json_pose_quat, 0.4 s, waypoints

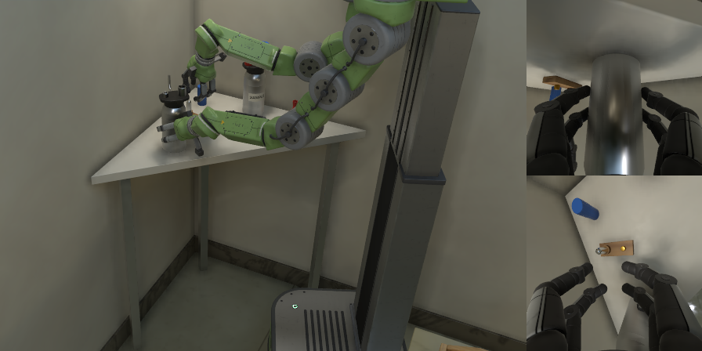R 515 -369 962, 19 -35 -92, -69 62 -37, 40, tips 18 -38 146, 18 19 147, -18 19 147, -18 -19 147. L 572 -248 884, 49 -69 -53, 82 58 0, 67, tips 18 43 146, 18 -40 147, -18 -40 147, -18 43 147. Base. Camera 359 1517 1942, -3 -82 -57, -100 0 6
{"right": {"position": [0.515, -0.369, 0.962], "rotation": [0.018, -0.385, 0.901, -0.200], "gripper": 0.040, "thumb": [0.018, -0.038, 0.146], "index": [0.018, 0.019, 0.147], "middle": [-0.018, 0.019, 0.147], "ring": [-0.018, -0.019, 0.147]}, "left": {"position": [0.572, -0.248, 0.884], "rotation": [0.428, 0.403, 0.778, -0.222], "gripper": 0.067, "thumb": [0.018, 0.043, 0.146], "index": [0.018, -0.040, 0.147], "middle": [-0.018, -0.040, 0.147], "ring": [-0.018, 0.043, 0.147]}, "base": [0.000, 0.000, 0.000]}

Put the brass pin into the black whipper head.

{"right": {"position": [0.505, -0.384, 0.912], "rotation": [-0.099, -0.692, 0.653, -0.292], "gripper": 0.022, "thumb": [0.018, -0.022, 0.147], "index": [0.018, 0.015, 0.146], "middle": [-0.018, 0.015, 0.146], "ring": [-0.018, -0.015, 0.146]}, "left": {"position": [0.571, -0.248, 0.884], "rotation": [0.431, 0.403, 0.776, -0.224], "gripper": 0.053, "thumb": [0.018, 0.025, 0.144], "index": [0.019, -0.010, 0.141], "middle": [-0.017, -0.010, 0.140], "ring": [-0.017, 0.010, 0.140]}}
